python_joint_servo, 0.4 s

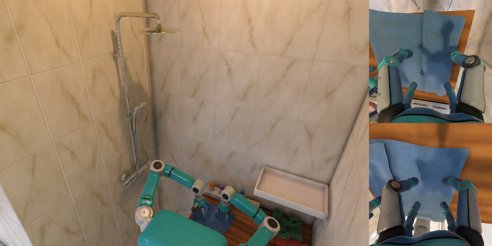R joints 79 37 -56 105 -94 98 36, 429 -78 58, 1 10 -100, -70 -71 -8, 65, tips 0 -39 123, 39 0 123, 0 39 123, -40 0 123. L joints 107 46 -88 114 -76 66 -139, 383 56 66, 0 -16 -99, -70 71 -11, 92, tips 0 52 123, 52 0 123, 0 -53 123, -53 0 123. Torso joints 331. Base. Camera -615 -357 1357, 77 42 -49, 47 -88 0
right.servo_j([1.379, 0.653, -0.976, 1.837, -1.646, 1.716, 0.624])
right.gripper.move(0.065)
right.move_thumb(0.000, -0.039, 0.123)
right.move_index(0.039, 0.000, 0.123)
right.move_middle(0.000, 0.039, 0.123)
right.move_ring(-0.040, 0.000, 0.123)
left.servo_j([1.862, 0.796, -1.543, 1.993, -1.320, 1.157, -2.417])
left.gripper.move(0.092)
left.move_thumb(0.000, 0.052, 0.123)
left.move_index(0.052, 0.000, 0.123)
left.move_middle(0.000, -0.053, 0.123)
left.move_ring(-0.053, 0.000, 0.123)
torso.move(0.331)
base.move(0.000, 0.000, 0.000)

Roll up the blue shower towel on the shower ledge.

right.servo_j([1.351, 0.706, -0.967, 1.964, -1.625, 1.732, 0.694])
right.move_index(0.039, 0.000, 0.124)
left.servo_j([1.842, 0.797, -1.536, 1.947, -1.322, 1.151, -2.466])
left.move_thumb(0.000, 0.053, 0.124)
left.move_ring(-0.053, 0.000, 0.124)
